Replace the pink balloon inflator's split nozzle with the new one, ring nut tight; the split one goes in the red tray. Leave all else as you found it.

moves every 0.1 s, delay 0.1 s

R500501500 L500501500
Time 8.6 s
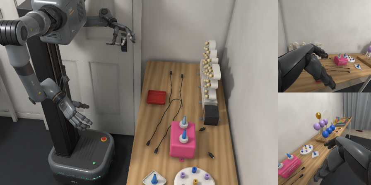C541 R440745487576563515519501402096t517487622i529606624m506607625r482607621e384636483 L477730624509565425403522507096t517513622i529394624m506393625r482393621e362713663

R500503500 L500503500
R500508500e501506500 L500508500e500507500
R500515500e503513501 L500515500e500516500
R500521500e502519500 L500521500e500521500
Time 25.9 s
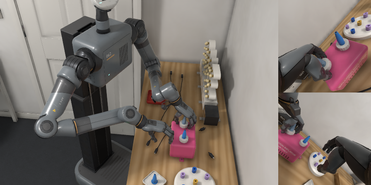C541 R528767470532594487594467495055t517511624i527582625m506583625r484583621e403728451 L562793516500600501412499547052t517487623i527419625m506419625r484419621e521762612

L500501500499553501500
L500501500499553501500
L500501500499553501500
L500501500499553501500
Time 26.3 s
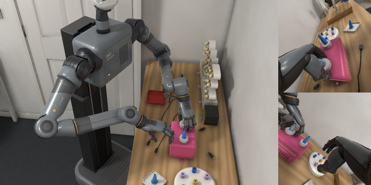C541 R528767470532594487594467495055t517511624i527582625m506583625r484583621e404728451 L562792515500600501472499596051t517487623i527419625m506420625r484419621e536750626

L501501500499552501500
L502501500500553501500
L501500500500553501500m500499500
L500500500500553501500
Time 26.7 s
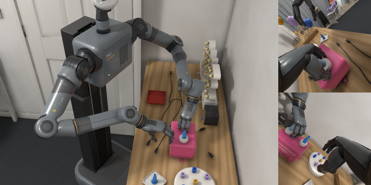C541 R528767470532594487594467495055t517511624i527582625m506583625r484583621e404728451 L562792515501600501549499587051t517487623i527419625m506420624r484419621e553734621

L500500499500554501500
L500500499500554501500
L501499499500553501500t500497500i500503500m500503500r500503500
L501499499501553501500t500491500i499508500m500508500r501508500
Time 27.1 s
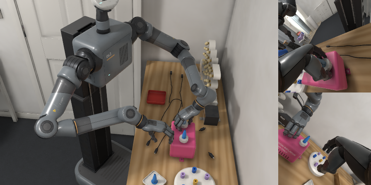C541 R528767470532594487594467495055t517511624i527582625m506583625r484583621e404729451 L562792515501600499597499526051t517487623i527419625m506419624r484419621e559730603

L500500499501550501500t500497500i500502500m500501500r500505500
L500500500501531500500t501486498i499507499m500503499r500505500
L500500500501511500500t500501500i500504500m500503500r500503500
L500500501i500505500r500505500
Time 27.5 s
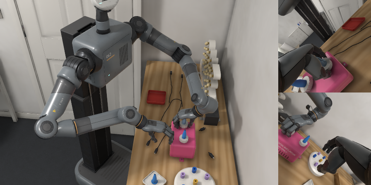C541 R528767469532594487594467495055t517511624i527582625m506583625r484583621e403728451 L562792515500600500595500470040t517481623i526425625m506423624r485426621e559727586

L499500501500497500500i500499500m500504500
L500500500500478499500t500497500i500502500m500500501r500503500
L500500500500457499500t501482497i499509498m500503499r500502500
L500501501500447500500t503470493i499517496m500507498e499508547
